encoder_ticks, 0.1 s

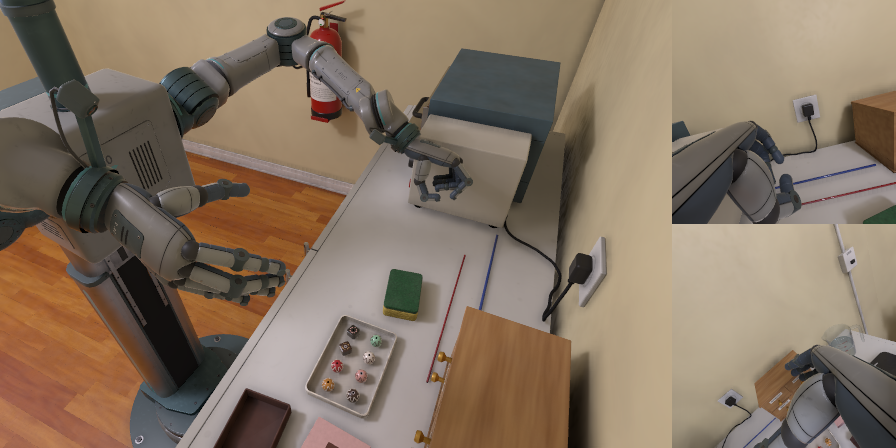R joints 160 68 51 131 -87 -55 153, 513 -101 370, 45 81 -37, 82 -54 -20, 93, tips 15 -10 122, 21 103 119, 4 105 123, -13 105 119, -28 101 98. L joints 147 80 28 113 -118 -32 87, 613 311 148, 42 -36 -83, -90 -30 -32, 3, tips 17 -32 103, 18 -63 104, 6 -36 87, -8 -31 78, -18 -32 70. Torso joints 782. Camera 742 -321 662, -38 63 -68, 86 51 -1
3868,2825,2631,3539,1053,1427,3789,93,15,-10,122,21,103,119,4,105,123,-13,105,119,-28,101,98,3718,2959,2366,3333,703,1683,3043,3,17,-32,103,18,-63,104,6,-36,87,-8,-31,78,-18,-32,70,782

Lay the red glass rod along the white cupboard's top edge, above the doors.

3867,2826,2631,3539,1053,1428,3787,93,15,-10,122,21,103,119,4,105,123,-13,105,119,-28,101,98,3649,2791,2358,3257,767,1724,3025,4,17,-31,103,18,-64,104,6,-37,87,-9,-31,77,-17,-32,71,782
